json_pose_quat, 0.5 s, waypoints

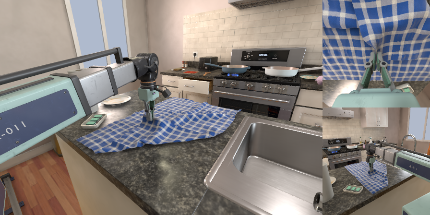R 633 169 956, 0 0 -100, -98 -22 0, 3. Base. Camera 283 -311 1232, 61 70 -37, 75 -66 -3
{"arm": {"position": [0.633, 0.169, 0.956], "rotation": [0.000, 0.780, -0.626, 0.001], "gripper": 0.003}, "base": [0.000, 0.000, 0.000]}

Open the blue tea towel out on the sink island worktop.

{"arm": {"position": [0.572, 0.059, 1.044], "rotation": [-0.073, 0.916, -0.394, -0.008], "gripper": 0.005}}
